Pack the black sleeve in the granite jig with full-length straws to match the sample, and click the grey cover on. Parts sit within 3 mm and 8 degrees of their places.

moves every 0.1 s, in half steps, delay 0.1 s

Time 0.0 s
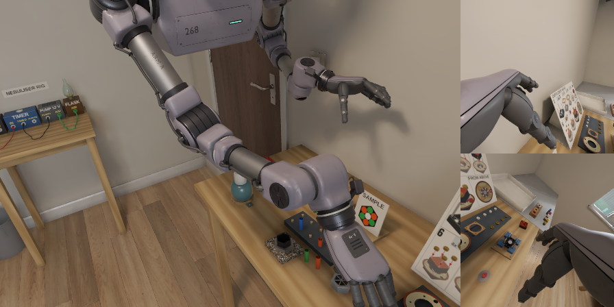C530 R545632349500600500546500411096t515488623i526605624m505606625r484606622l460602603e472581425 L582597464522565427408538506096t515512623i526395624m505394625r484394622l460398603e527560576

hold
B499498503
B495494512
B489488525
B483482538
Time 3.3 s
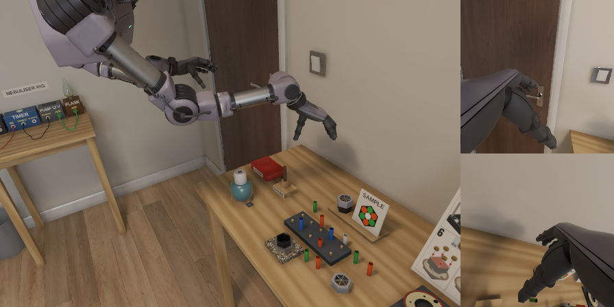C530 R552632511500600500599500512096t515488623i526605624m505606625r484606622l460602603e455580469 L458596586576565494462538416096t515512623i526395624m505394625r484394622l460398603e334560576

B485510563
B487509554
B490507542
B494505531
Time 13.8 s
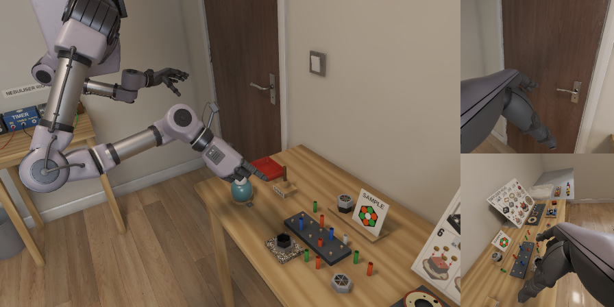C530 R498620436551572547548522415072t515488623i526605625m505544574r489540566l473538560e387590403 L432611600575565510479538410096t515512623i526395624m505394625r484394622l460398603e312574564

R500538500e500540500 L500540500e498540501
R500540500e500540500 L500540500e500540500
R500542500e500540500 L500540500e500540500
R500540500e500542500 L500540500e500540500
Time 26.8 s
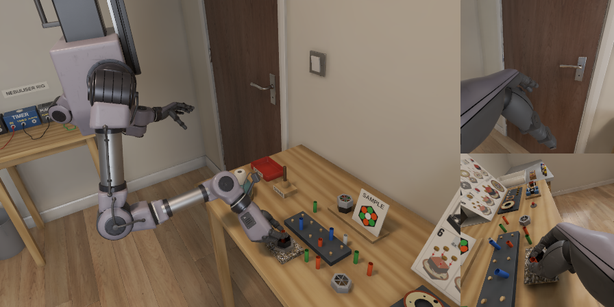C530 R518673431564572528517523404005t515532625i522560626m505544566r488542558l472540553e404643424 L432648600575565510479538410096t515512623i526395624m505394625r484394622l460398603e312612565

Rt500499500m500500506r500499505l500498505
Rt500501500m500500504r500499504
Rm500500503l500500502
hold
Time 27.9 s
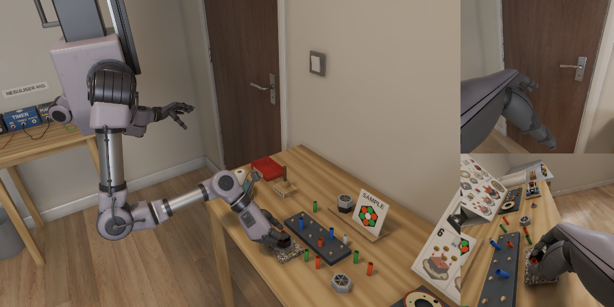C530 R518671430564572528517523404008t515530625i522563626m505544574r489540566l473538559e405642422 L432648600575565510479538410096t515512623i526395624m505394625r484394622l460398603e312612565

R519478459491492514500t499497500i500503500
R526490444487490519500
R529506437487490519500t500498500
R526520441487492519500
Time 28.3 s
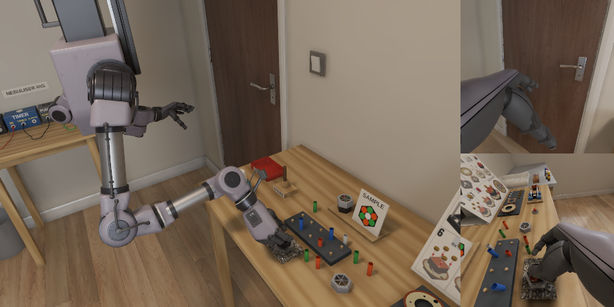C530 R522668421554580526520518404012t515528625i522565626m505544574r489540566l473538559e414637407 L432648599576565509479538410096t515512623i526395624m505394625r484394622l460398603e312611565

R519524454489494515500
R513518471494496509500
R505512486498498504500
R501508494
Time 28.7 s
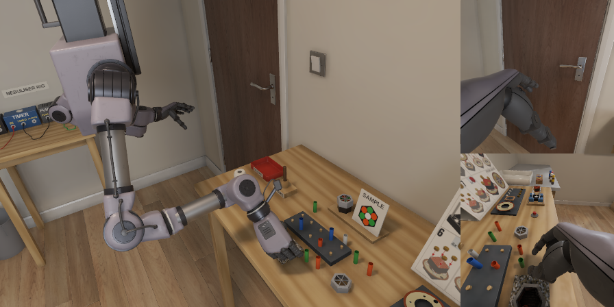C530 R525672413545586524523515404012t515527625i522566626m505544574r489540566l473538559e419634402 L432648600575565509479538410096t515512623i526395624m505394625r484394622l460398603e312611565

R500504497
R500502497
hold
R500500500
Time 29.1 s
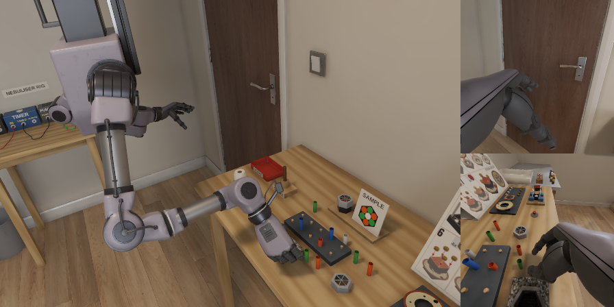C530 R525673412545586523523514404012t515527625i522566626m505544574r489540566l473538559e419633402 L432648600575565510479538410096t515512623i526395624m505394625r484394622l460398603e312612565

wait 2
R505502504
R513504508
R522508514
R529510516
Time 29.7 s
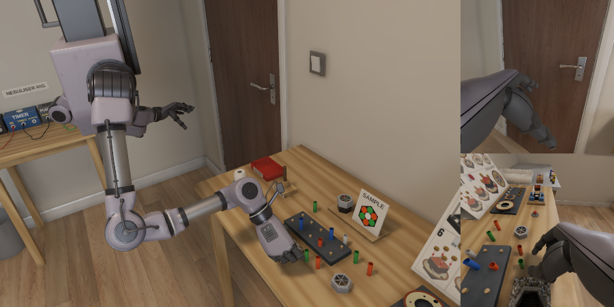C530 R527674413545586523523514404012t515527625i522566626m505544574r489540566l473538559e421636406 L432648600575565510479538410096t515512623i526395624m505394625r484394622l460398603e312612565

R525512514
R518512511
R509510506
R505508504
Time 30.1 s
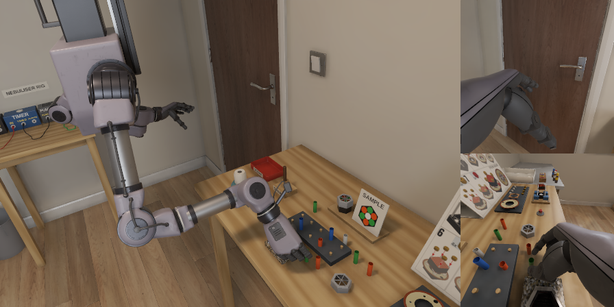C530 R532676416545586524523514404012t515527625i522566626m505544574r489540566l473538559e424639412 L432648600575565510479538410096t515512623i526395624m505394625r484394622l460398603e312612565

hold
hold
Rt500503500i500496500
Rt500506500i499493500
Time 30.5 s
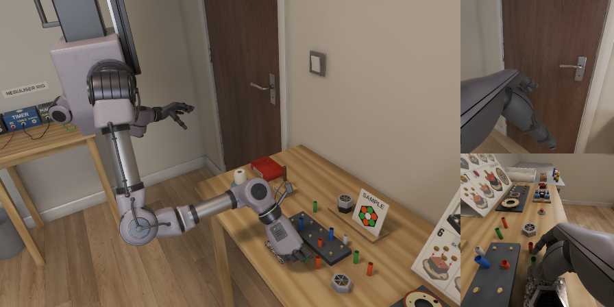C530 R532677416545586523523514404011t515528625i522565626m505544574r489540566l473538559e424639412 L432648600575565510479538410096t515512623i526395624m505394625r484394622l460398603e312612565

Rt500506500i499493500
Rt500506499i499492499
Rt500505499i499492499
Rt500501500i500495500
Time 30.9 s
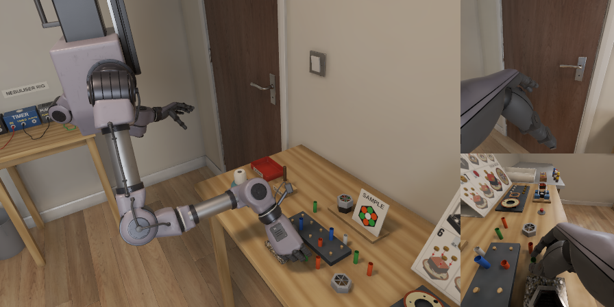C530 R532677416545586523523514404001t515534624i521557626m505544574r489540566l473538559e424639412 L432648600575565510479538410096t515512623i526395624m505394625r484394622l460398603e312612565

Rt501504499i500495498m500500499r500500499
Rt501507498i499494497m500500497r500500497l500500497
Rt501510498i499493497
Ri499492498m500500497r500500497
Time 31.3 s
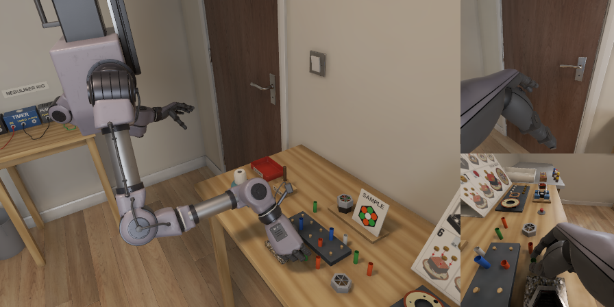C530 R532677416545586523523514404000t514535624i521555626m505544571r489540564l473538557e424639412 L432648600575565510479538410096t515512623i526395624m505394625r484394622l460398603e312612565

Rt502508498m500500497r500500497l500500498
Ri499491497m500500497l500500498
Rm500500497r500500497l500500498
hold
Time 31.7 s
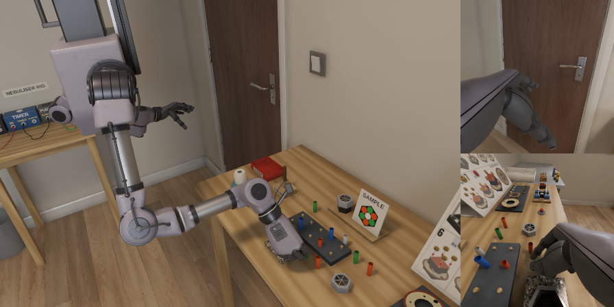C530 R532677416545586523523514404000t515540623i521550625m505544568r489540560l473538555e424639412 L432648600575565510479538410096t515512623i526395624m505394625r484394622l460398603e312612565

R497494500m500501498r500501498l500501499
R496486501500498500500t500498501i500502501m500500507r500500507l500500505
R496488501t500501501i500500501
Rt500502501
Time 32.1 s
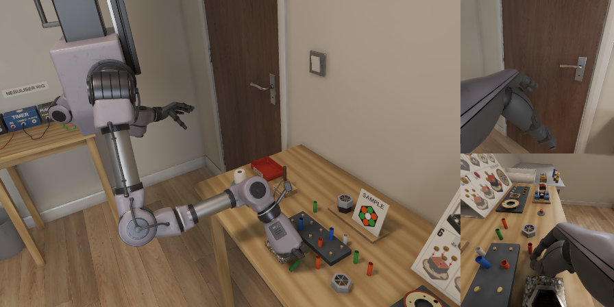C530 R531675416545586524524514404000t515539624i521552626m505544572r489540565l473538558e424638411 L432648600575565510479538410096t515512623i526395624m505394625r484394622l460398603e312612565

Rt500504500
Rt500503499i499496498
Rt501507498i499491497m500500498r500500498l500500499
Rt501505498i500494498m500500497r500500497l500500497
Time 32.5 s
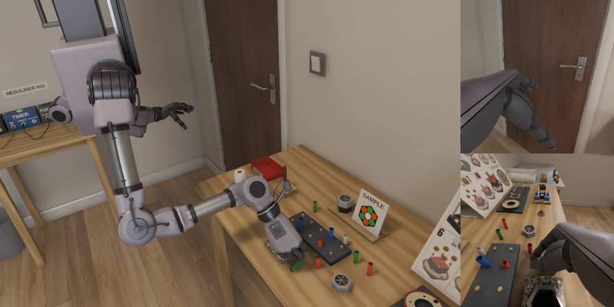C530 R531675416545586524524514404000t515540624i521550625m505544574r489540566l473538559e424638411 L432648600575565510479538410096t515512623i526395624m505394625r484394622l460398603e312612565

R500500500m500500497r500500497
Rt501504499i500496499m500500497r500500497l500500498
Rr500501498
hold
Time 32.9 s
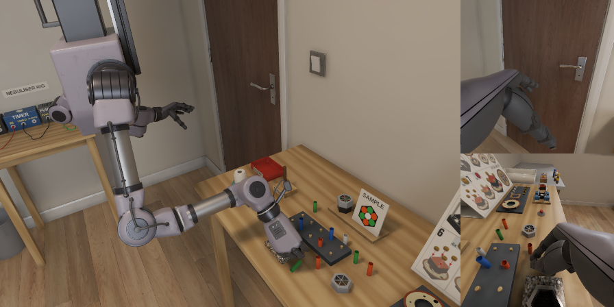C530 R531675416545586524524514404000t514540624i521550625m505544569r489541562l473538556e424638411 L432648600575565510479538410096t515512623i526395624m505394625r484394622l460398603e312612565

Rm500500499r500500499l500501499
R499496498r500500499
R499492498
R495492496502500496500t501501499i500500499r500500501l500500501
R490492493504500495500t500493500i501508501m500500503r500499503l500499503
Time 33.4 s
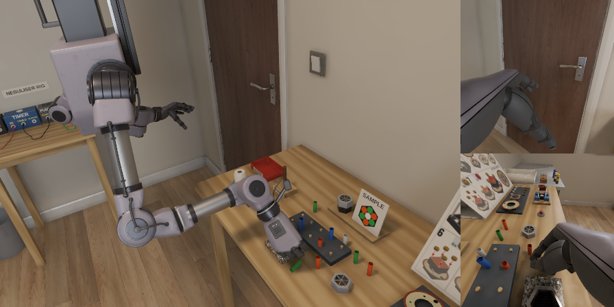C530 R531674416546586524524515404000t514540624i521550625m505544569r489541561l473539555e423637409 L432648600575565510479538410096t515512623i526395624m505394625r484394622l460398603e312612565

R485496489504500492500t500487500i501515501m500500505r500499505l500499504
R485498489506500491500t500488500i501514500m500500505
R483504490507500490500
R483504490509500491500
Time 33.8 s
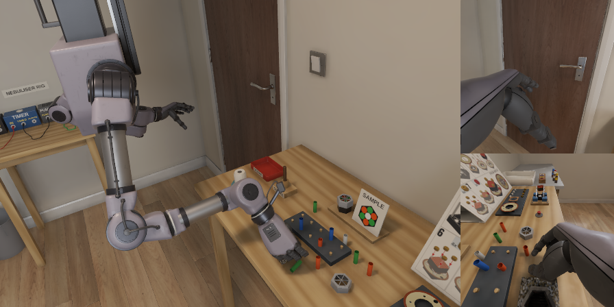C530 R528673414551581528525517405011t515528624i522565626m505544574r489540566l473538559e418634402 L432648600575565509479538410096t515512623i526395624m505394625r484394622l460398603e312611565

R486504491505500494500i500501500
R491502491502500496500
R495500496
R495500496502500499500
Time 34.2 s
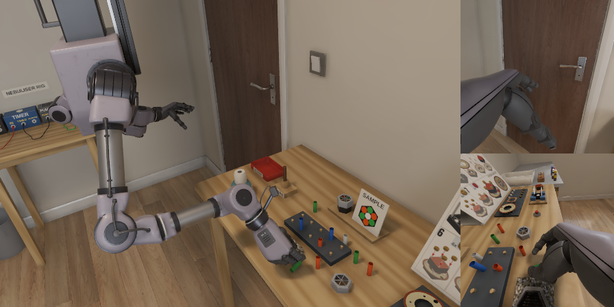C530 R526674412554579530525518405013t515527624i522566626m505544574r489540566l473538559e415631398 L432648600575565509479538410096t515512623i526395624m505394625r484394622l460398603e312611565

R496500498
hold
hold
R500494500
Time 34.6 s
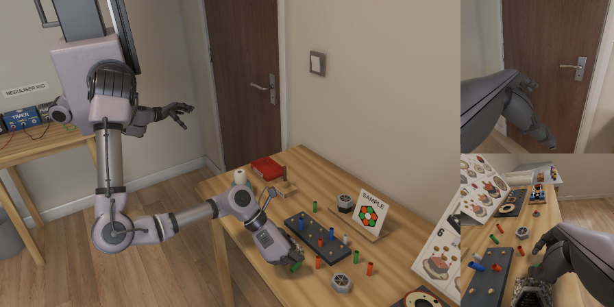C530 R525674412554579530525519405013t515527624i522566626m505544574r489540566l473538559e414630397 L432648600575565510479538410096t515512623i526395624m505394625r484394622l460398603e312612565

R499486498
R498474497
R499464496
R499464496
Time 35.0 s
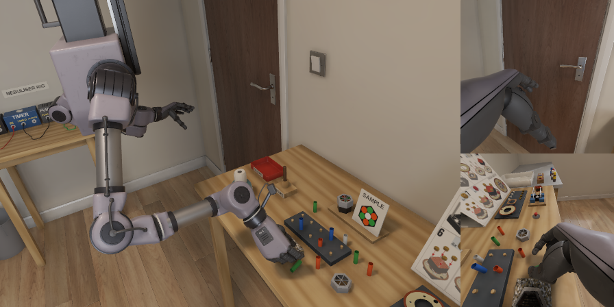C530 R525669411554579530525519405013t515527624i522566626m505544574r489540566l473538559e415627393 L432648600575565509479538410096t515512623i526395624m505394625r484394622l460398603e312611565

R499474496
R498486497
hold
R500500500
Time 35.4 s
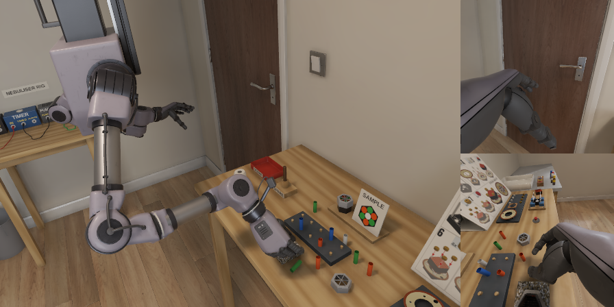C530 R525665411554579530525519405013t515527624i522566626m505544574r489540566l473538559e416623389 L432648600575565509479538410096t515512623i526395624m505394625r484394622l460398603e312611565

hold
hold
Rt500496501i500506501
Rt500484503i502518503
Rt500471501i503530501
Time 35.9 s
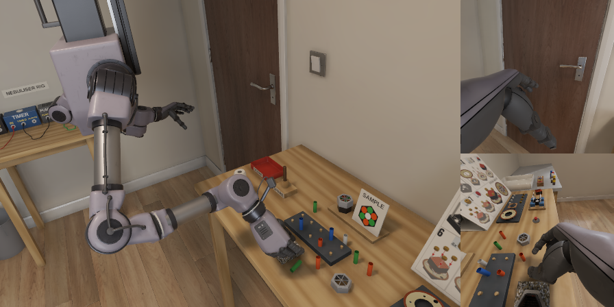C530 R525665411554579530525519405022t514521626i523574627m505544574r489540566l473538559e416623389 L432648600575565510479538410096t515512623i526395624m505394625r484394622l460398603e312612565

Rt501468498i503531498
Rt501477496
hold
hold
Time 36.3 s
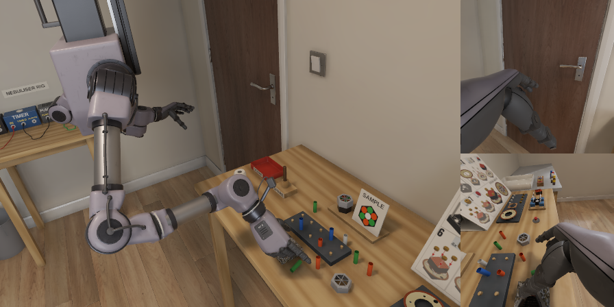C530 R525665411554579530525519405068t515490623i526603625m505544574r489540566l473538559e416623389 L432648600575565510479538410096t515512623i526395624m505394625r484394622l460398603e312612565

hold
Rt500499500
R500500500498498501500t500508501i500498500
R499500498498496504500t500512501i500494500
R496500495497490510500t500514501i499492500
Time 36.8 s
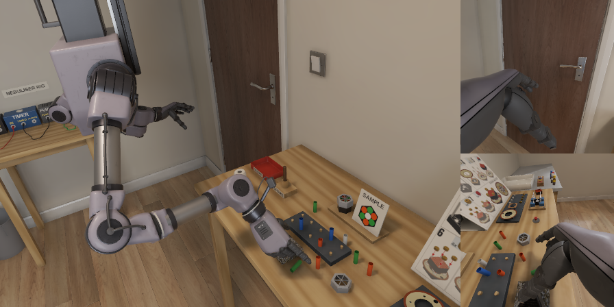C530 R525665411553579530526518405064t515493624i525600626m505544574r489540566l473538559e417622388 L432648600575565510479538410096t515512623i526395624m505394625r484394622l460398603e312612565

R494500492492482516500t500511496i499492499
R493500490490478520500t500511491i499492497
R491502491488474524500t500511487i499491493
R490500490489472525500t500510488i500491489
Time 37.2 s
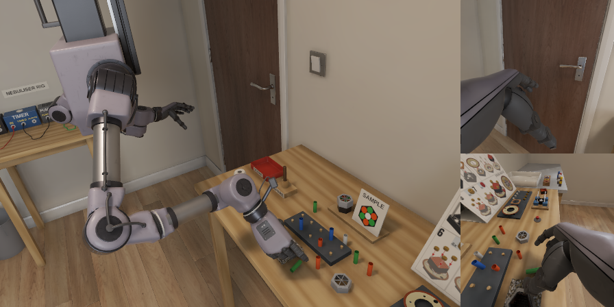C530 R523665409540586531536517408041t516509618i524588624m505544574r489540566l473538559e420615382 L432648600575565509479538410096t515512623i526395624m505394625r484394622l460398603e312611565

R492500489489472525500t500510493i500491487
R492502489488472524500t500510497i499491491
R491502491488472524500t500510499i499490496
R491502491489474525500t500510500i499490499
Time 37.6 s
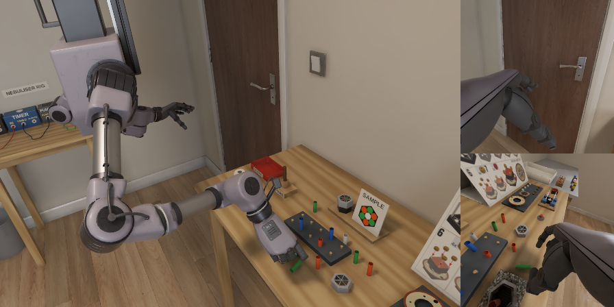C530 R520666407516594529552517416022t516522609i523575610m505544574r489540566l473538559e426605376 L432648600575565509479538410096t515512623i526395624m505394625r484394622l460398603e312611565

R493502490490472524500i499490500
R491502491492470523500t500496499i500499499
R489502491494470519500t500491500i500499500
R487504492497468520500t500496500i500497500
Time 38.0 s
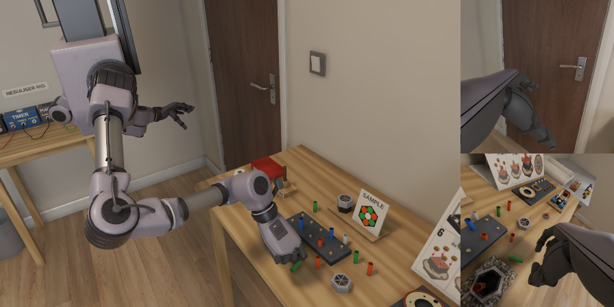C530 R517667405495597524565522427013t516527608i523567609m505544574r489540566l473538559e431599373 L432648600575565510479538410096t515512623i526395624m505394625r484394622l460398603e312611565

R487504492498468521500t500502500
R489504491500466520500t500505500
R489504491499468518500t500505500
R487504492499468518500t500504500
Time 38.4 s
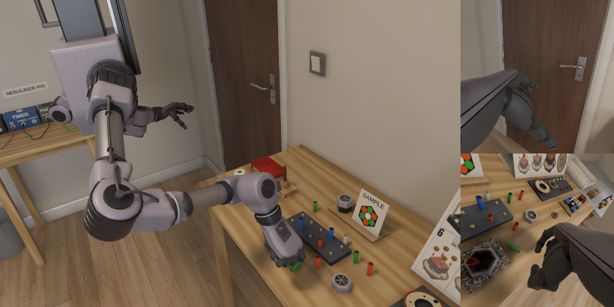C530 R514668403476595519577531444012t516527609i522563610m505544574r489540566l473538559e435590370 L432648600575565509479538410096t515512623i526395624m505394625r484394622l460398603e312611565

R486504495500466520500t500501500
R487504492500466520500t500500499i500497499m500500499r500500499
R490504493501466519500t500499500i500499500m500499500r500500501
R488506494502466516500t500501500r500500501
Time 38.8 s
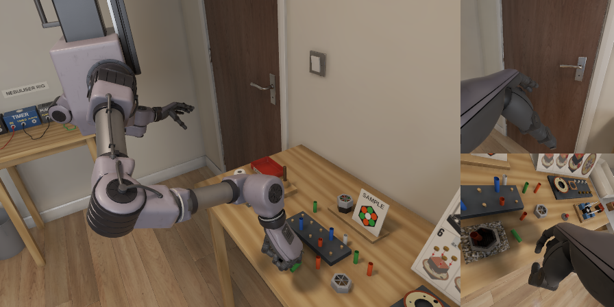C530 R510668401459591510583542463009t516529608i522562609m505544574r489540565l473538559e437592371 L432648600575565510479538410096t515512623i526395624m505394625r484394622l460398603e312612565

R489504495505464514500
R491504494507464512500i500501500
R493504493508466511500t500501500m500501500
R491504494510464510500
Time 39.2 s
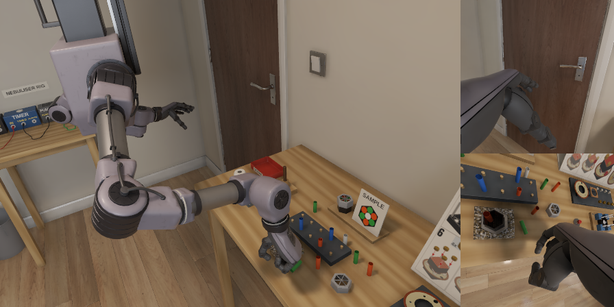C530 R508669399448586501585551487008t516530608i522562610m505543574r489540567l473538559e438593372 L432648599575565510479538410096t515512623i526395624m505394625r484394622l460398603e312612565

R491504494510464510500
R493504493508464511500
R492504496508464511500
R490504497510464510500
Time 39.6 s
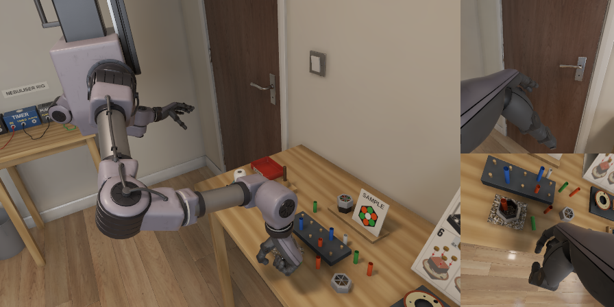C530 R506670398442581493580558513008t516530609i522563609m505544574r489540567l473538559e439595373 L432648600575565510479538410096t515512623i526395624m505394625r484394622l460398603e312612565

R492504496512464506500
R495504496514466505500
R496500498514466502500
R497500500516466501500
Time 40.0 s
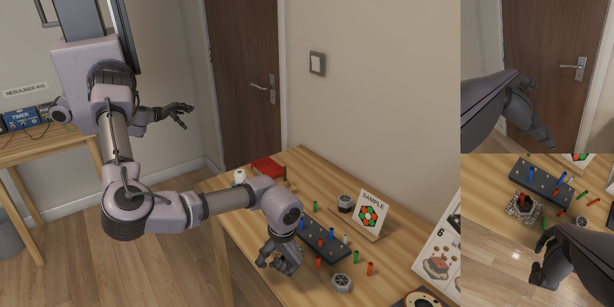C530 R504671397442580485571559538008t516530609i522563609m505544574r489540567l473538559e440597374 L432648600575565510479538410096t515512623i526395624m505394625r484394622l460398603e312612565

R498502497516466498500
R499504498518466497500
R499504498517464500500
R502502499517466500500
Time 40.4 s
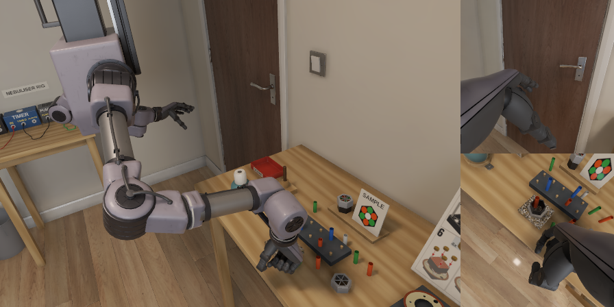C530 R504671396447582480559553561008t516530609i522563609m505544574r489540567l473538559e440597374 L432648600575565510479538410096t515512623i526395624m505394625r484394622l460398603e312611565

R502502499517466500500
R500502497516466498500
R500504500518466494500
R503504500519468491500
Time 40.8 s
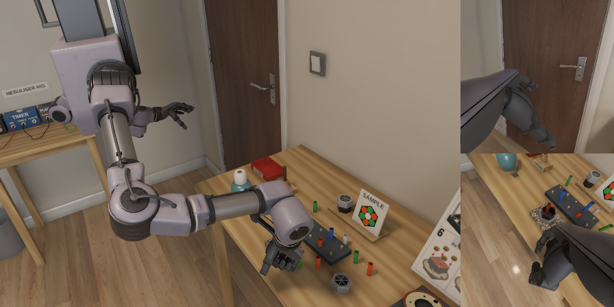C530 R504672396453586478541543580008t516530609i522563609m505544574r489540567l473538559e442599376 L432648600575565510479538410096t515512623i526395624m505394625r484394622l460398603e312612565

R506504501519470489500
R508502504521470488500
R509502506519470486500
R511502505519470486500
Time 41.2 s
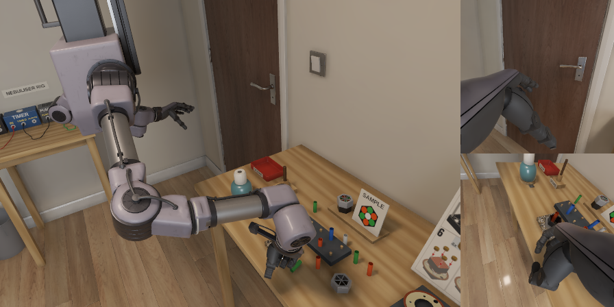C530 R506673397465592482524528593008t516530609i522563609m505544574r489540567l473538559e443600376 L432648600575565510479538410096t515512623i526395624m505394625r484394622l460398603e312612565

R509502506519472486500
R509502506522472486500
R510502503521470488500
R511504505521470485500
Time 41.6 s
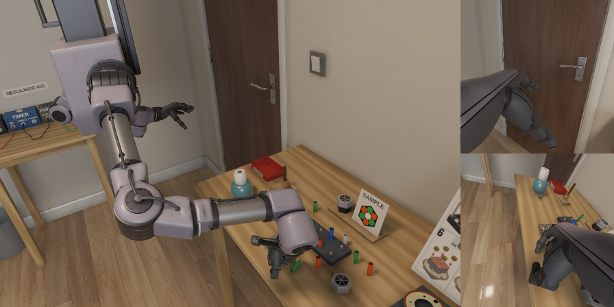C530 R509673398478597490506511599008t516530609i522563609m505544574r489540567l473538559e444602378 L432648600575565510479538410096t515512623i526395624m505394625r484394622l460398603e312612565

R510504507520472483500
R510502507519474481500
R513502508519476479500
R516504508520478476500
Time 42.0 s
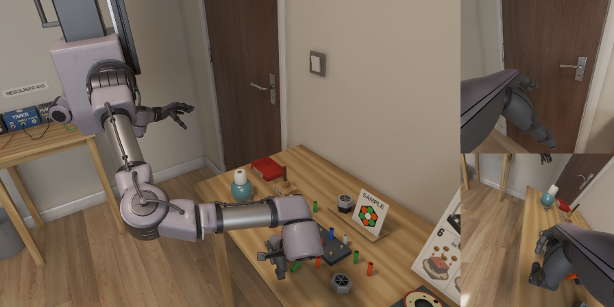C530 R511674400492600501486498599008t516530609i522563609m505544574r489540567l473538559e446603380 L432648600575565510479538410096t515512623i526395624m505394625r484394622l460398603e312612565

R517504510520478476500
R517504510518480474500
R517504510518480474500
R517504510521480475500
